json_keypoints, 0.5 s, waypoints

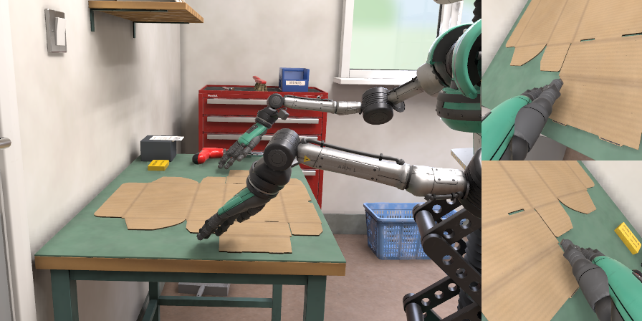R 644 -228 800, -11 -9 -99, 82 56 -14, 28, tips 56 104 74, 27 140 101, 4 153 102, -18 145 98, -40 123 86. L 497 417 797, -12 6 -99, -88 46 13, 28, tips 56 -104 75, 26 -140 101, 5 -153 102, -18 -144 97, -40 -120 88. Base. Camera 315 1195 1152, 25 -94 -22, -97 -26 2
{"right": {"points": [657.0, -217.5, 919.0, 624.6, -241.6, 803.5, 663.7, -214.9, 796.8], "thumb": [55.7, 103.9, 74.5], "index": [26.6, 140.2, 101.1], "middle": [4.5, 153.2, 101.8], "ring": [-17.6, 144.7, 97.7], "little": [-39.8, 122.8, 85.6]}, "left": {"points": [510.8, 409.4, 915.6, 475.4, 427.9, 800.0, 517.6, 406.0, 793.5], "thumb": [55.8, -103.7, 74.7], "index": [26.3, -140.3, 101.0], "middle": [4.7, -153.2, 102.4], "ring": [-17.8, -144.4, 97.2], "little": [-39.6, -120.5, 88.4]}, "base": [0.0, 0.0, 0.000]}

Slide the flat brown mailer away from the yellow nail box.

{"right": {"points": [598.4, -230.6, 899.2, 566.1, -254.8, 783.7, 605.3, -228.2, 777.1], "thumb": [55.8, 104.2, 74.5], "index": [26.2, 143.1, 97.2], "middle": [4.5, 152.8, 102.2], "little": [-39.6, 123.0, 85.6]}, "left": {"points": [454.9, 393.5, 896.3, 419.1, 412.2, 780.7, 462.0, 389.9, 774.1], "thumb": [55.9, -104.1, 75.0], "index": [27.5, -143.8, 96.2], "middle": [4.3, -153.3, 101.0], "ring": [-17.5, -144.4, 96.9], "little": [-39.8, -122.4, 85.7]}, "base": [0.0, 0.1, 0.000]}
